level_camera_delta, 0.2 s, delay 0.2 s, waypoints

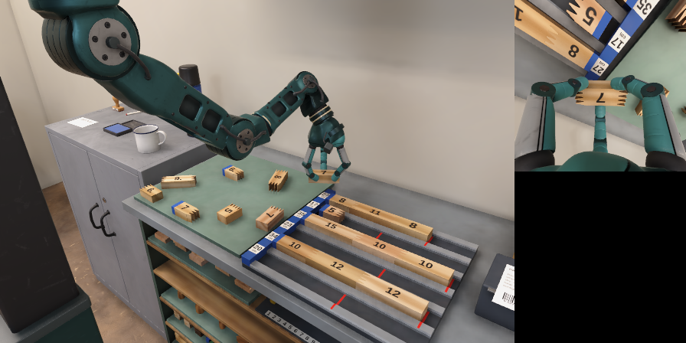R 160 490 907, 0 100 1, -81 -1 58, 44, tips 0 -29 151, 23 13 151, -29 17 152. Base. Camera 579, -2 46 89, 100 5 0

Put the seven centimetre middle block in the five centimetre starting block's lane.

R540500390499548501486t500504499i495496498m512493496 B500500500
